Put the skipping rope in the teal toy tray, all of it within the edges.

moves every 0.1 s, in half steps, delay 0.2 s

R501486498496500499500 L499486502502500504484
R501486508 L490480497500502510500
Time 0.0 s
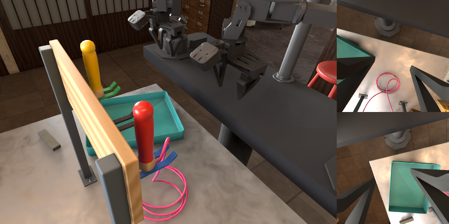C540 R500588433500600502555501416066 L539585373502600500554499416066

R501486526 L476472489496504519500
R503486550 L457460480490506530500
R503480570 L438446473487508540500
R503478582 L426432469484510548500
R504480588 L421426466482510554500
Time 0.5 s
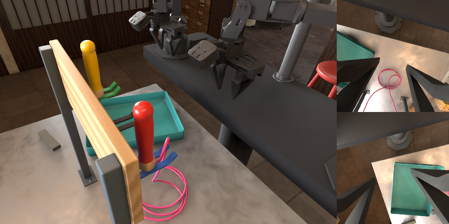C540 R501589437500600503555502416066 L536584371495600496552499415050

R504482581 L419422464481510556500
R504484568 L421416466482512557500
R504486548494500501500 L421412466482512557500
L421410466482512557500
L422408461482512557500
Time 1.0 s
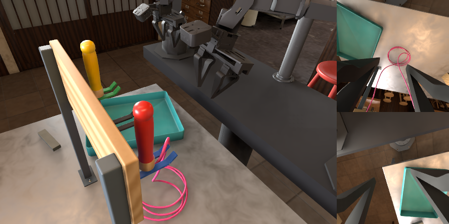C540 R502588452500600502555501416066 L521577365466593484546502411050

L424406461482512557500
L426406459482510557500
L430408460481510556500
L432412461481510556500
L432414464481512556500
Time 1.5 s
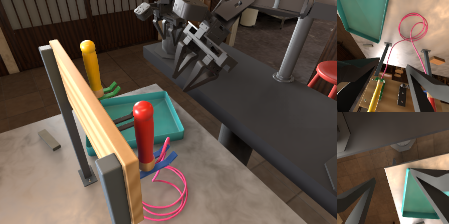C540 R502588454500600502555502416066 L505566358436574478537504407050

L430414463480512553500
L430418463480512553500
L438430466481510546500
L445444474484508538500
L463460482488506526500
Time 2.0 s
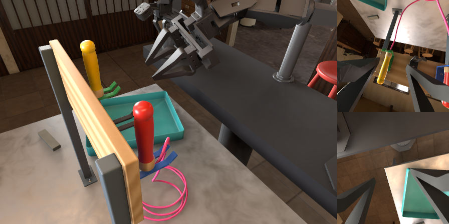C540 R502588454500600502555502416066 L490553351414544475529503404050

L479468492492504517500
hold
hold
L494476498
L478476499
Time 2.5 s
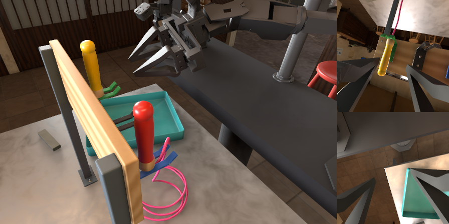C540 R502588454500600502555502416066 L485550349408532476526500403050

L456476499
L431478496
L416480492
L421480488
L435478486
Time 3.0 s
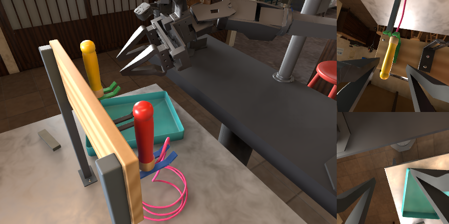C540 R502588454500600502555502416066 L477550349408531476525499403050

L454474488
L470474490
hold
hold
L500472497
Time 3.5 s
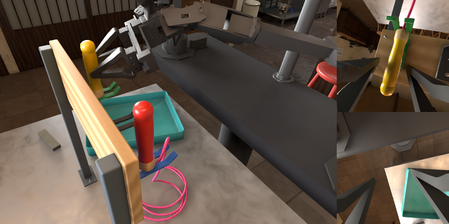C540 R502588455500600502555502416066 L466550347408532476525500403050

hold
hold
L502474497501500506460
L502474497501500506460
L502474497501500506460
L502474497501500506490
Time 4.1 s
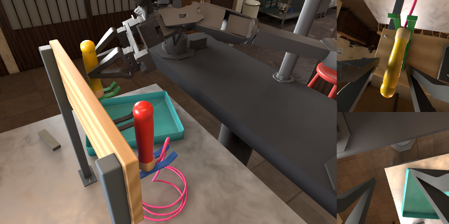C540 R502588455500600502555502416066 L465550347408532476525500403044

L502474497501500506490
L502474497501500506490
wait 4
L506454499
L515434504
L535420516505496504500
L559420534512492501500
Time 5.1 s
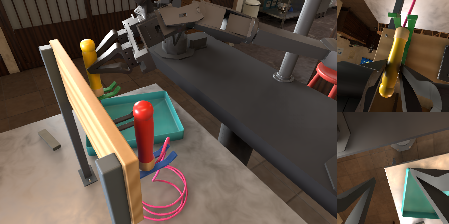C540 R502588455500600502555502416066 L465549347408532476525500403022

L591424558520488500500
L615420574526484502500
L610446573530480500500
L591480568534478495500
L562512554534476491500
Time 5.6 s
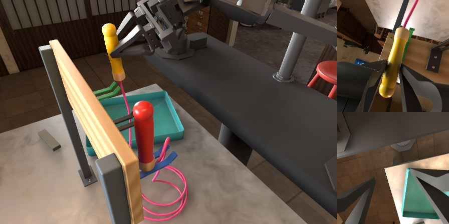C540 R502588455500600502555502416066 L476545355413540472534509406022

L541530536536472489500
L527542530537472490500
L515556534538472489500
L510564540540474487500
L508564543540474487500
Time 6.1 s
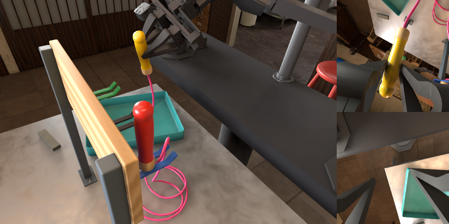C540 R502588455500600502555502416066 L486553365422555469552527419022

L506564545540474487500
L506564545540474487500
L508566546540474487500
L508566546540474487500
L508564546540474487500
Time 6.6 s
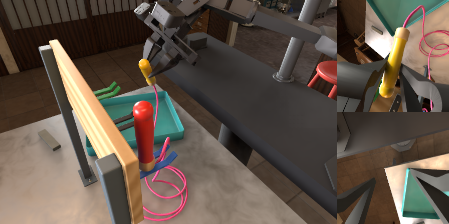C540 R502588455500600502555502416066 L488571373436571472570539440022

L508564546540474487500
L506564545542472487500
L505564546542472487500
L505564546542474487500
L504564545540474487500
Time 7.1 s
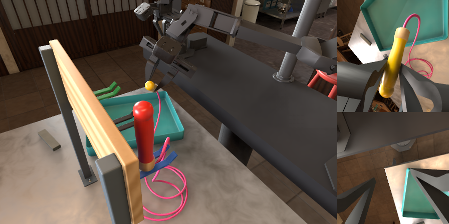C540 R502588455500600502555502416066 L490588382450585482584543466022

L502562544540474487500
L499564544541472488500
L498564543541472488500
L496566542543472490500
L499574534541474486500
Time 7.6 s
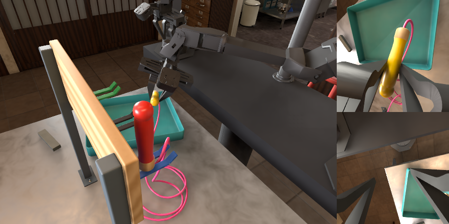C540 R502588455500600502555502416066 L491605391463593497593537495022

L500580527541474486500
L498582516541474486500
L496582509537474488500
L495570504529478492500
L496556502519486494500
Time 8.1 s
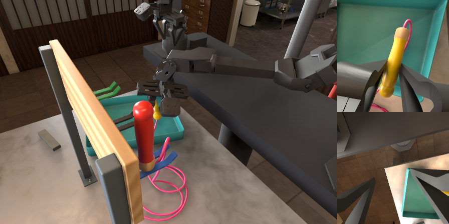C540 R502588455500600502555502416066 L492622397472594517595525520022

L496536505
L498522506
hold
L498498503
hold
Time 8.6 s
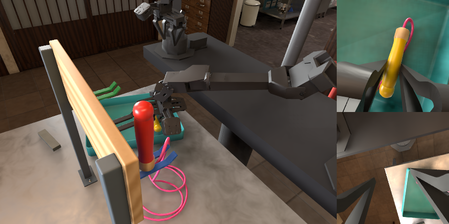C540 R502588455500600502555502416066 L491634397474594524594518530022

hold
hold
L496486502502500504513
L496484502
R500486500 L496480502
L496476502
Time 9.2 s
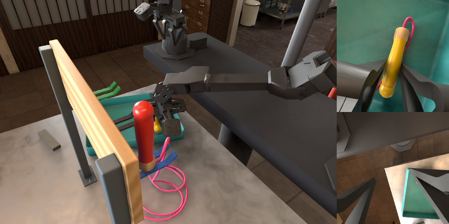C540 R502588455500600502555502416066 L491635397474594524594518530034

L496474502
hold
L495472504502500504500
hold
hold
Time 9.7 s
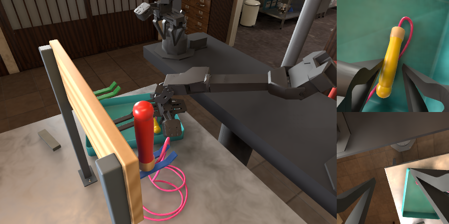C540 R502588455500600502555502416066 L492635397475594524594518530035

hold
L495444504
L496416502
L495380494498504509500
L492346484495508514500
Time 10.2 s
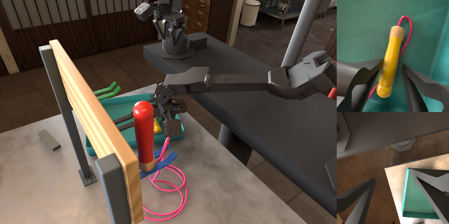C540 R502588455500600502555502416066 L493635397476594524594516530035

L494338465484514521500
L498350443474522525500
L502366427467526528500
L510382417464528525500
L515390414464526525500
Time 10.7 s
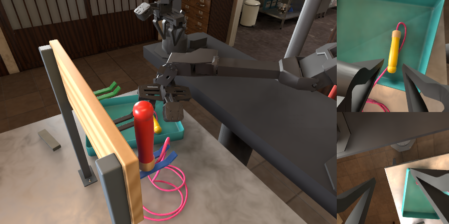C540 R502588455500600502555502416066 L494618391474595516595523519035

L515392414462526527500
L514392415462526527500
L515392416462528527500
L515392416462528527500
L514392415462528527500
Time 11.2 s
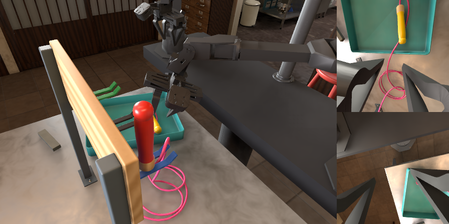C540 R502588455500600502555502416066 L497605375464593496593536492035

L514392415462528527500
L515394416461528526500
L516394415461528526500
L518394416460528527500
L520396417461528528500
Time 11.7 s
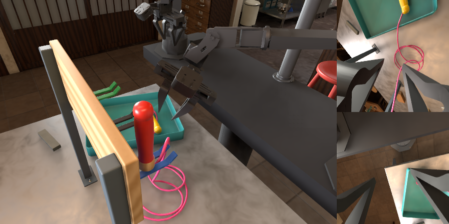C540 R502588455500600502555502416066 L500591359450585481583541463035

L520398417462528527500
L520400417461528526500
L520402417461528526500
L520402417461528526500
L520402420461528526500
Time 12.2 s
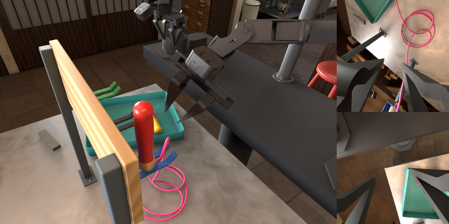C540 R502588455500600502555502416066 L503577343435571472568536436035

L522402421461528526500
L523402422461528526500
L525404424461528526500
L526404422461528526500
L525406424461528526500
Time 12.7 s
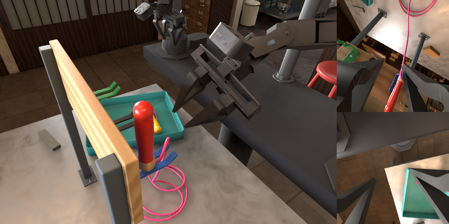C540 R502588455500600502555502416066 L506564328421553469549523416035

L527408428464528525500
L524416438470524523500
L522426451479518522500
L516442472
L513456490498504513500
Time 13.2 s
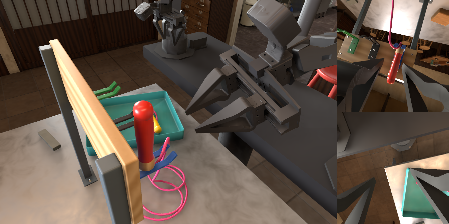C540 R502588455500600502555502416066 L509551313410536474528501404035

hold
L510468503
hold
L507470500500500507515
L490472493
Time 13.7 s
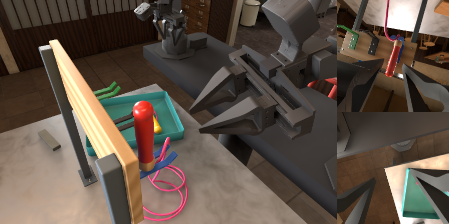C540 R502588455500600502555502416066 L510549310409532476526500403035

L470476483
L442482471
L422492464
L422490467
L435484474
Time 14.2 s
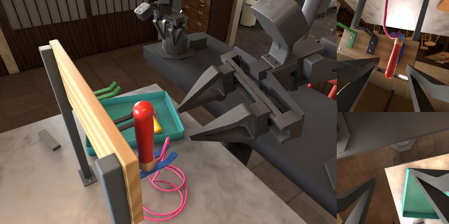C540 R502588455500600502555502416066 L505549308408532476525500403050

L453478482
L468476489
L480476493
hold
hold
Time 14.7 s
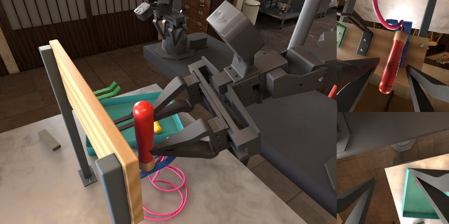C540 R502588455500600502555502416066 L494551304408532476525501403050

hold
L500476497498500506460
L500476497498500506460
L500476497498500506460
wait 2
L500478497499500504468
hold
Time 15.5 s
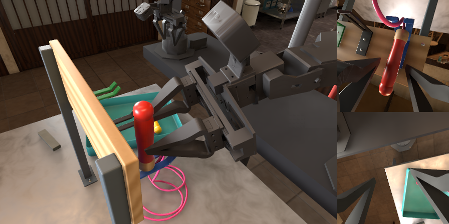C540 R502588455500600502555502416066 L493551304408532476525501403032

hold
hold
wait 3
L504456498
L507436500
L517410508
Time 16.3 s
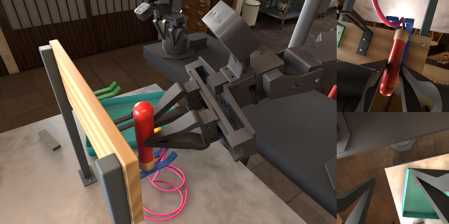C540 R502588455500600502555502416066 L493551304408532476525501403022

L532394517500498507500
L562394537508492506500
L590400557516488505500
L602424574522484501500
L596462582525482496500
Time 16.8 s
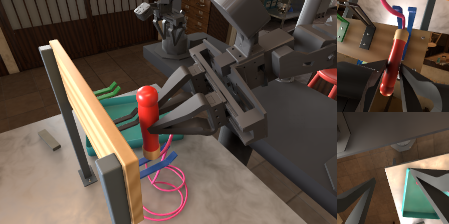C540 R502588455500600502555502416066 L496544305410535476527503404022

L563502582528480493500
L529532584532478491500
L499554584534476491500
L482566584536476489500
L469582584535476486500
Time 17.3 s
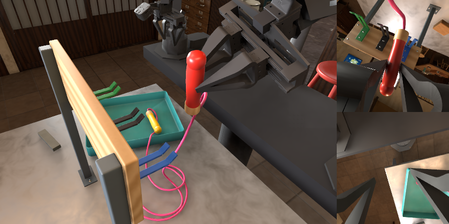C540 R502588455500600502555502416066 L509541321415545472541522411022

L462580584535476486500
L461574586536476489500
L458574586537476490500
L458574589539476492500
L458574589540476490500
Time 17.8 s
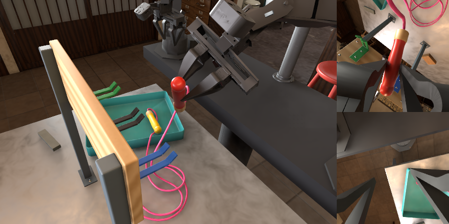C540 R502588455500600502555502416066 L504560338426561472559539429022

L458574589540476490500
L457574590540476490500
L459574592542476491500
L458574593543476490500
L456574595543476490500
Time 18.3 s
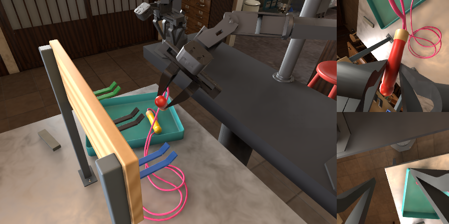C540 R502588455500600502555502416066 L496579355437575479574549453022

L456572595543476490500
L457572598543476490500
L457570598543476490500
L456570595543476490500
L461570588543476490500
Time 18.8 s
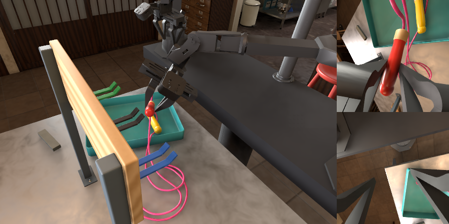C540 R502588455500600502555502416066 L488598373448585491585550482022

L468572573542476491500
L475574554542476491500
L481574536540476493500
L486570519539476494500
L485560506531480496500
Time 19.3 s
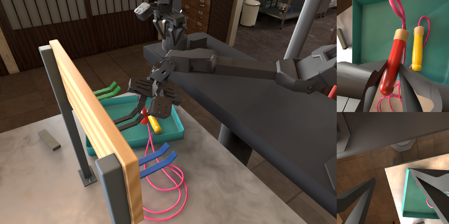C540 R502588455500600502555502416066 L483618388458590507590541511022

L490552500521488498500
L493536500
L496518502506498502500
L496504505
hold
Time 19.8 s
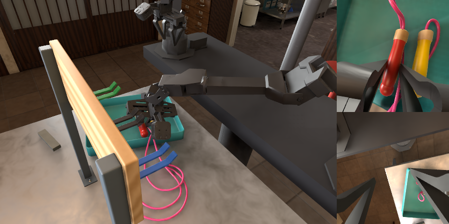C540 R502588455500600502555502416066 L481632390460590519590534528022

L498494503
hold
hold
L496484505500500503513
L496480505
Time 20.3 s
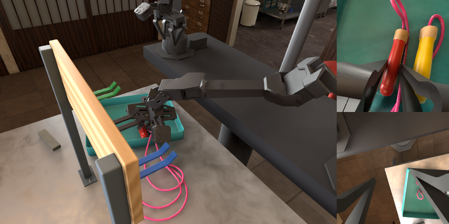C540 R502588455500600502555502416066 L481634390461590520590533529022

L496478505
L496476505
hold
hold
hold
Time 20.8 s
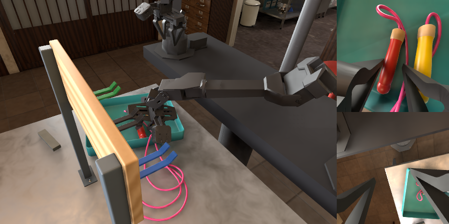C540 R502588455500600502555502416066 L481635390461590519590532529035

L494450505
L495424504
L500396497502500504500
L505376484502498504500
L518376456500492500500
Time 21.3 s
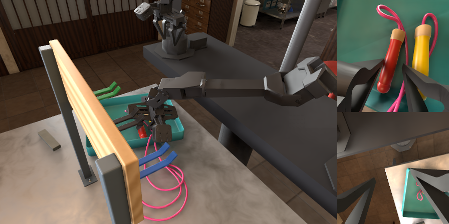C540 R502588455500600502555502416066 L482634390464591519591530529035

L534394425496486492500
L554426395492482484500
L566450382490482480500
L570458380490482480500
L572460384490482480500
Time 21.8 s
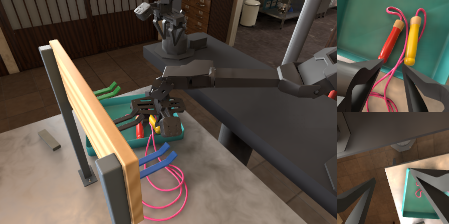C540 R502588455500600502555502416066 L490624379472595514592522533035

L572462387490482477500
L572464391490482477500
L562466404492484481500
L548466423492488487500
L527464450
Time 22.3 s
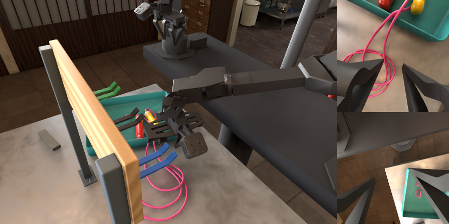C540 R502588455500600502555502416066 L505624357491600504590506543035

hold
hold
hold
L495478496500500507509
L496494492
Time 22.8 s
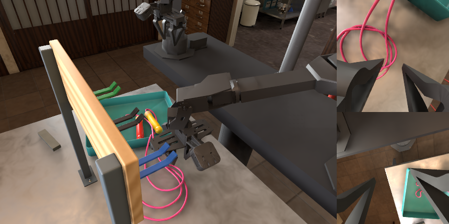C540 R502588455500600502555502416066 L510624348498600501588501547035

L496516489
L494534485
L495542484
L497546488
L497540490
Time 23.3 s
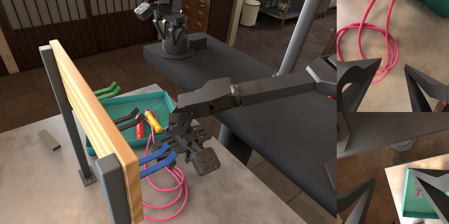C540 R502588455500600502555502416066 L510629347496600501588503547044

L496532495
L497524498
L497516498
L497508498
hold
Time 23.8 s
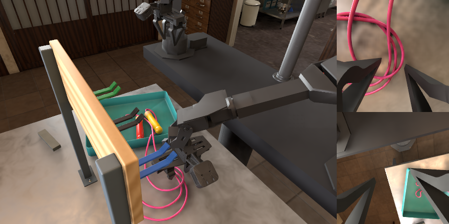C540 R502588455500600502555502416066 L510637346496600501588503547044

hold
L497500498500500503460
L497500498500500503460
L498500499499500502460
L503500502500500500486
hold
